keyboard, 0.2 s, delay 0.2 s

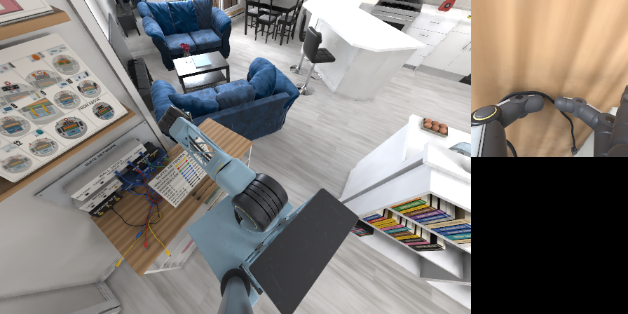R -360 1074 793, 2 97 -24, 88 -13 -45, 15, tips 0 -20 157, 30 123 158, 0 18 160, -30 125 157. Base. Camera 1901, 0 84 54, 100 0 0

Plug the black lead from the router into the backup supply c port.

> d14 w22
